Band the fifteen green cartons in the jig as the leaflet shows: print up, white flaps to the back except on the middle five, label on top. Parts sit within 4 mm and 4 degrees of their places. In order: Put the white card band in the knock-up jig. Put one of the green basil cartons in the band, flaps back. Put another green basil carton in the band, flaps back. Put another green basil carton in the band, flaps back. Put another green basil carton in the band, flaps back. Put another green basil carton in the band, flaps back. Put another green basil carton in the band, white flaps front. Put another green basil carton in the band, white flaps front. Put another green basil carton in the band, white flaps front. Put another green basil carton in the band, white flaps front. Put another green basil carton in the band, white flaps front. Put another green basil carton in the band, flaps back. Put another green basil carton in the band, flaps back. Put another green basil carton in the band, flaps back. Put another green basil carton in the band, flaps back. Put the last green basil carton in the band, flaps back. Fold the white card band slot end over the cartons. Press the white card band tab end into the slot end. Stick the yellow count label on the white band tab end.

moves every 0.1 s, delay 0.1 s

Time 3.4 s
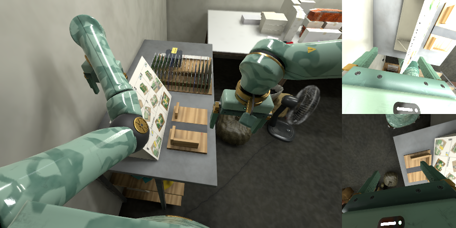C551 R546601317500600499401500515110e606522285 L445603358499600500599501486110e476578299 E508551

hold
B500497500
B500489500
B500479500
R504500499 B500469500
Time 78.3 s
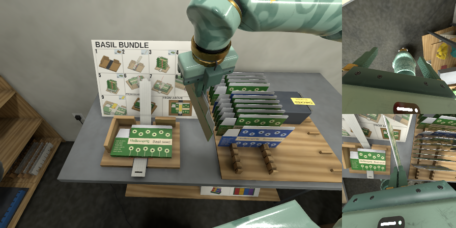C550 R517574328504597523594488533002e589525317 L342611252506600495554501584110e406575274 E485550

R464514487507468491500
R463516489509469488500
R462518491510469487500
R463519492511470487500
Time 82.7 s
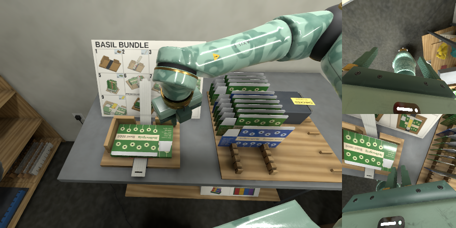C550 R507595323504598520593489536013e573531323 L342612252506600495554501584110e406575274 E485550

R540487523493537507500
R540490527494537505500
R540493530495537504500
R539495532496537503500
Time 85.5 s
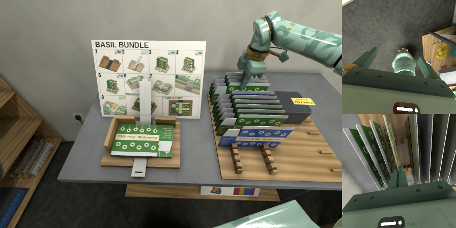C550 R570605372500600499498499400002e604545309 L342611252506600495554501584110e406575274 E485550

R500453497
R500443495
R500439494
R498441492500499500500
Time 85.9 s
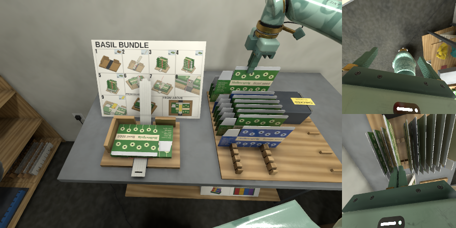C550 R571584371499600500498500400002e605537308 L342611252506600495554501584110e406575274 E485550

R489452484500490499500
R481466475500479499500
R475483469501471499500
R471496467501466499500
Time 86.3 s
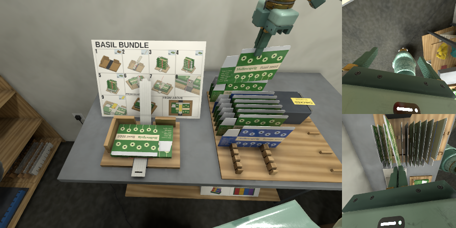C550 R565565364500600501519501402002e606527307 L342612252506600495554501584110e406575274 E485550

R469501466501464499500
R469501466501465499500
R468502467501465499500
R468503469502464498500e495496503
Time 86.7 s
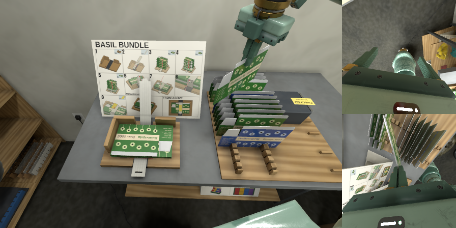C550 R552566349501600504566502425002e608526305 L342611252506600495554501584110e406575274 E485550

R467505472503464497500e490493506
R465507475503465496500
R464508478504466495500
R464509481505465495500
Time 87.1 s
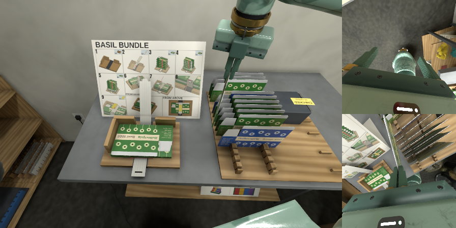C550 R537568338503599510595500469002e604524308 L342612252506600495554501584110e406575274 E485550

R464510482505465495500
R464510483505466495500
R463510483506466494500
R463511483506466494500
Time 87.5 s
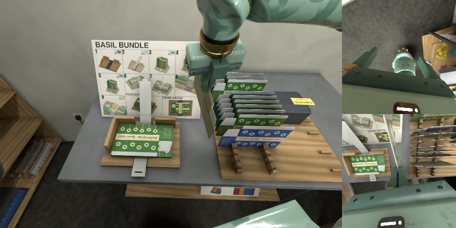C550 R521573330504598520598492520002e593522314 L342612252506600495554501584110e406575274 E485550

R463512484507467492500
R463514487508468490500
R463516489509468489500
R462518490509469488500
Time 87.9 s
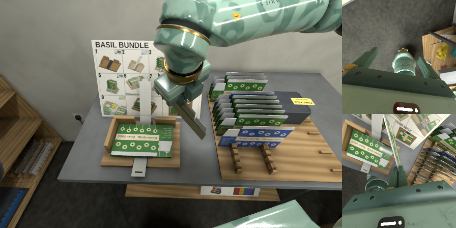C550 R505579324505594533574475563002e576519320 L342612252506600495554501584110e406575274 E485550

R463518491510470487500
R463519492511470486500
R462524495513471486500
R462529497514474486500
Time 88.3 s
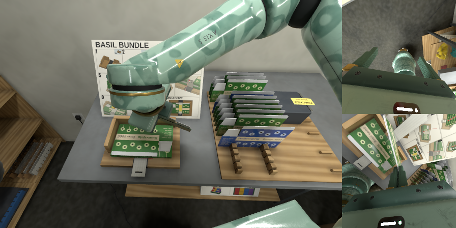C550 R487589320505585552525449582002e545516320 L342612252506600495554501584110e406575274 E485550

R470530500512481489500
R480526502509488493500
R490515502505494497500
hold
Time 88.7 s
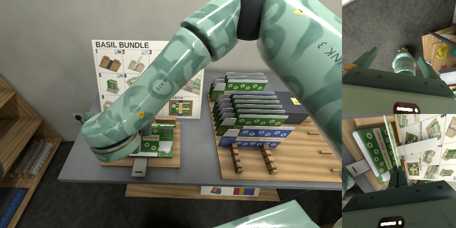C550 R477600321503577564502436577002e530519316 L342612252506600495554501584110e407575274 E485550

hold
hold
R500503502
R499507504
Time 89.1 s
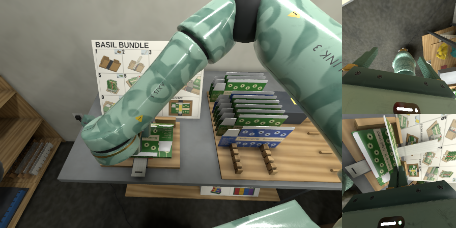C550 R477601321503577564501436577002e529520316 L342612252506600495554501584110e406575274 E485550

R498510505
R498511505
R498510505
R499507503500500500528
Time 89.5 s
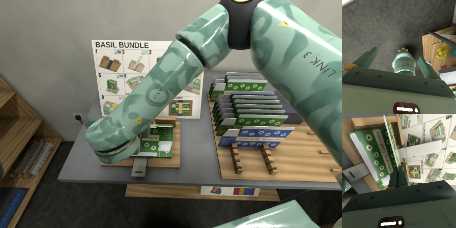C550 R476605323503577564501436577002e528523316 L342612252506600495554501584110e406575274 E485550

R499503501
R500500500
hold
R500501499
R500506496
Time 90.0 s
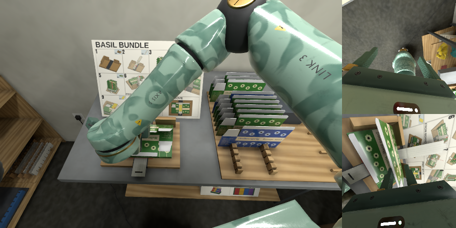C550 R476606324503577564502436577030e528524317 L342612252506600495554501584110e406575274 E485550

R500512491
R500519487
R500524484
R500523485
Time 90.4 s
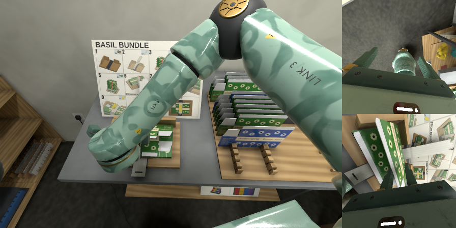C550 R476612321503577564502436577030e525528316 L342612252506600495554501584110e406575274 E485550

R501520487
R500515490
R500510491
R500505488
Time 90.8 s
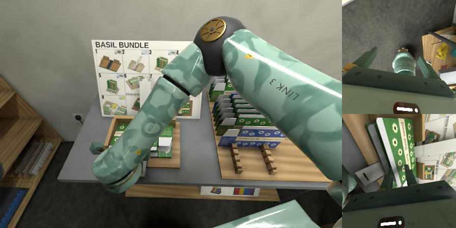C550 R475621315503577564501436577030e520534314 L342612252506600495554501584110e406575274 E485550

R501499486499501502500
R507484494493509506500
R514470505486517511500e541483519
R522465512483524515500e557482522
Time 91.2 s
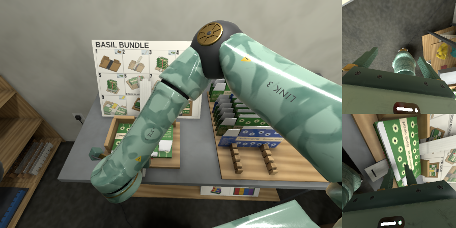C550 R477619311503579561508439579030e522534315 L342612252506600495554501584110e407575275 E485550

R529465513483530516500e564490519
R534470513486533514500e563498514
R538475514489534512483
R540479514490535512500
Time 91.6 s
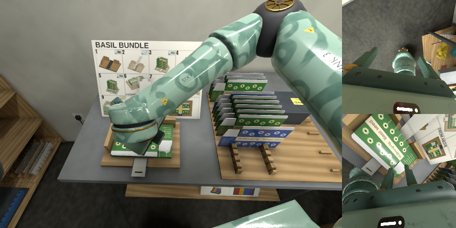C550 R488605316504592539553465577030e547529323 L342612252506600495554501584110e406575274 E485550

R541480514490536511500
R542481514491536510500
R541481516491536510500
R540484521492537509500
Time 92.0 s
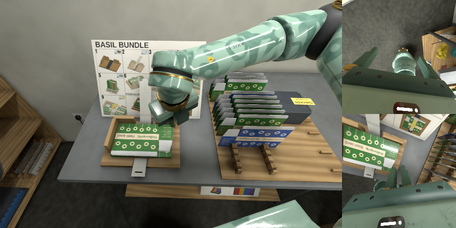C550 R505596322504597522590487541013e573531322 L342612252506600495554501584110e406575274 E485550

R540488525494537507500
R540491530495537505500
R540493534495538504500
R540495536495538503500
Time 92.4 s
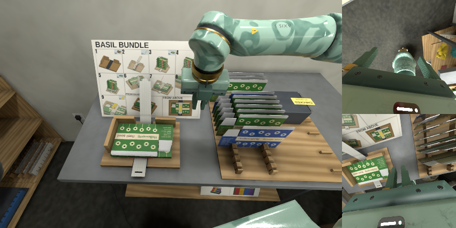C550 R525590335501600509598501479013e596534314 L342612252506600495554501584110e406575274 E485550

R540496536496538502500
R540497537497538502500
R540499538497537502500
R542504540497537501500
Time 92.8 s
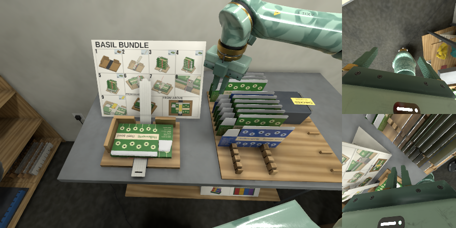C550 R540588349501600503575501434013e602536311 L342612252506600495554501584110e406575274 E485550

R544510541498536501500
R544514541500535500500
R542517539501533499500
R534515533501527499500
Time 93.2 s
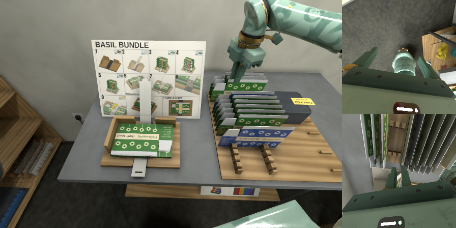C550 R559592367499600498529499404013e603538310 L342611252506600495554501584110e406575274 E485550

R525511525501520499500
R513505514501511499500
hold
hold
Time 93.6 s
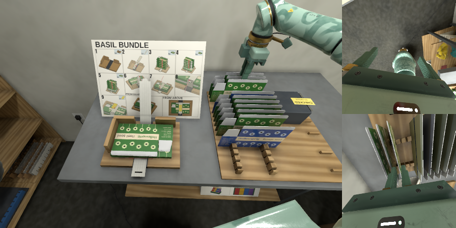C550 R571597378499600499497499400013e600541312 L342611252506600495554501584110e406575274 E485550

hold
R500500500
hold
R500507500
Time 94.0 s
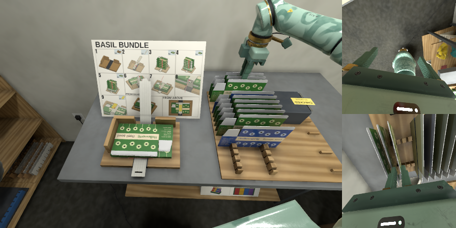C550 R571597378500600499497499400013e600541312 L342612252506600495554501584110e406575274 E485550

R500521500
R500525500
R500517500
R500507500500500500487
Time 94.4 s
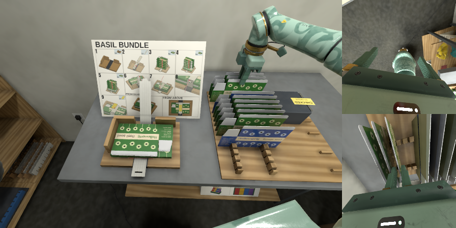C550 R571605378500600499497499400013e599544312 L342612252506600495554501584110e406575274 E485550

hold
R500500499
hold
R500491499
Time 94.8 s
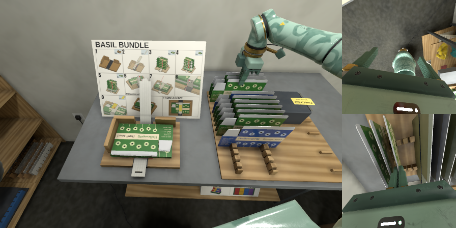C550 R571606378500600499497499400002e599545312 L342612252506600495554501584110e406575274 E485550

R500476499
R500460497
R499447494
R499441491500500500500
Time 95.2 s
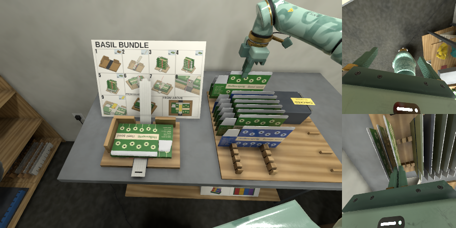C550 R571590377500600500497500400002e601538312 L342611252506600495554501584110e406575274 E485550

R499440488
R495446483500494500500
R487458475500484500500
R479475470500476499500
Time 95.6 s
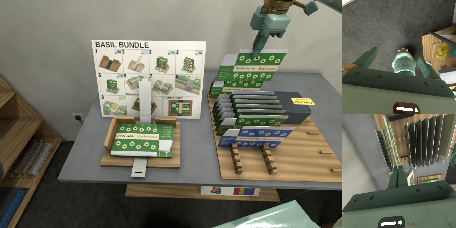C550 R569570372500600501504501400002e603529310 L342612252506600495554501584110e406575274 E485550

R473489467501469499500
R470498465501465499500
R469501465501465499500
R469502466501464499500
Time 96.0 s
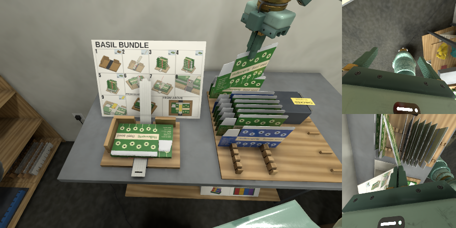C550 R557565357501600503549502413002e606526306 L342612252506600495554501584110e406575274 E485550

R469502467501464498500
R467503469502465498500
R466506472503465497500e490494506
R465508475504465495500
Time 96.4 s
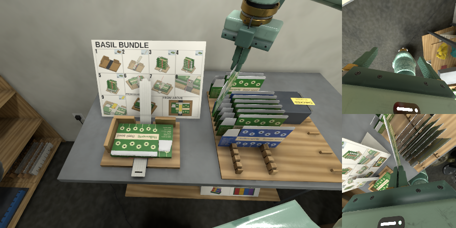C550 R541567342502600508590501456002e604524308 L342612252506600495554501584110e406575274 E485550

R464509477505465495500
R464510479505465495500
R464510480505466494500
R463510480505466494500
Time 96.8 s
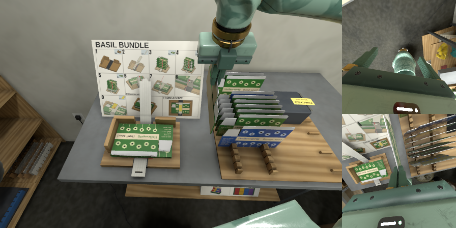C550 R528571334504599516600496500002e598522312 L342612252506600495554501584110e406575274 E485550

R462510480506466494500
R463511482506466493500
R463513484507466492500
R463514487508468490500
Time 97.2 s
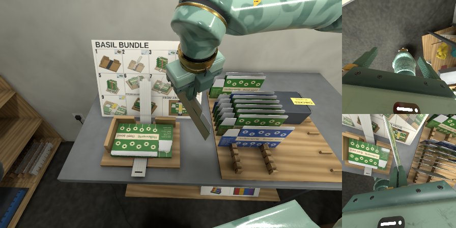C550 R511576326504596527585483549002e583520318 L342612252506600495554501584110e406575274 E485550

R463516489509469488500
R462517490510469487500
R463518491511470486500
R462521493512471486500
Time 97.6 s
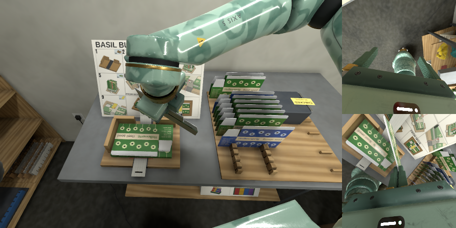C550 R495583322505590542549461578002e561516321 L342612252506600495554501584110e406575274 E485550

R461526496513472486500
R466529499513476488500
R475529501511484491500
R485521502508491495500
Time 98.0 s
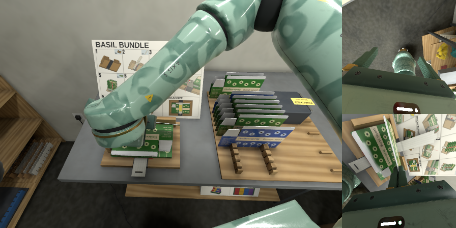C550 R480595320503580560507440580002e537516318 L342612252506600495554501584110e407575274 E485550

R494509502
hold
hold
hold
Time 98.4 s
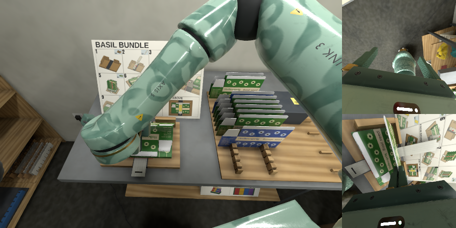C550 R477599321502577564501436577002e529519316 L342612252506600495554501584110e406575274 E485550

R500503501
R499507503
R498510505
R497511506
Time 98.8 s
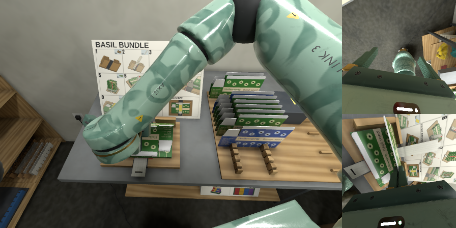C550 R477602322502577564502436577002e529520316 L342612252506600495554501584110e406575274 E485550

R498510505
R499507504500500500528
hold
R500501500
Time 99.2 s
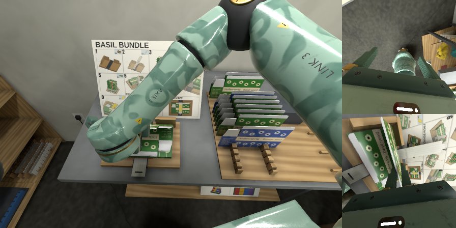C550 R476605324503577564502436577028e528523317 L342612252506600495554501584110e406575274 E485550

R500500499
R500501498
R500505495
R500512491
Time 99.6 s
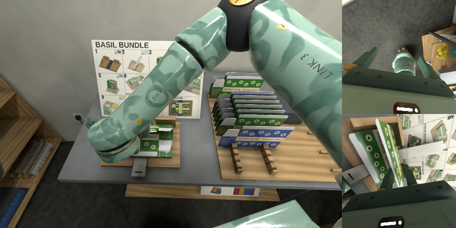C550 R476607323502577564502436577030e527524316 L342612252506600495554501584110e406575274 E485550

R500519487
R500524485
R500524485
R501520487
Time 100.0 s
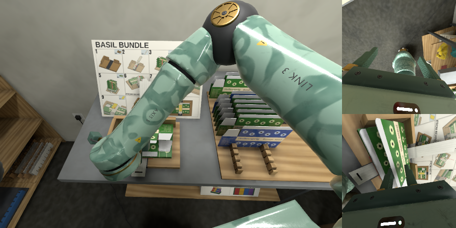C550 R475615318502577564502436577030e523529315 L342612252506600495554501584110e406575274 E485550

R500514490
R500510491
R500505488
R501499487499501501500
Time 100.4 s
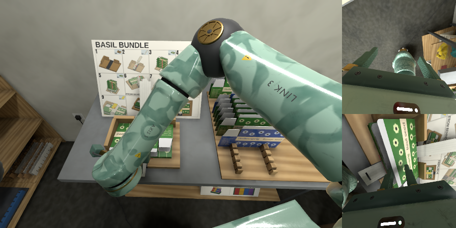C550 R475621313502577564502436577030e519535313 L342612252506600495554501584110e406575274 E485550

R507485494493509506500
R514471504486518511500e541484519
R523466511483525515500e557483522
R529466513483530516500
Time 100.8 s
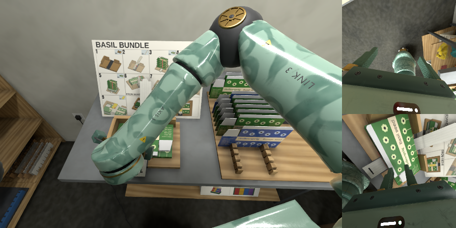C550 R479613313504585552523448582030e527531317 L342612252506600495554501584110e406575274 E485550

R535471514486533515500
R539475514488535513483
R541478514490536511500
R541480514491536511500
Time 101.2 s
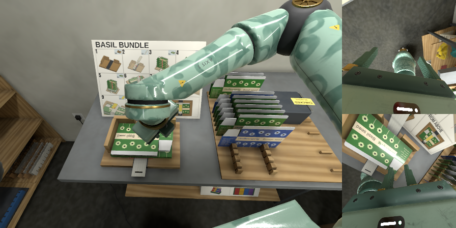C550 R497600319505595530575477562013e561529324 L342612252506600495554501584110e406575274 E485550

R542481515491537511500
R542482518491537510500
R541484523492537508500
R541488528493538507500
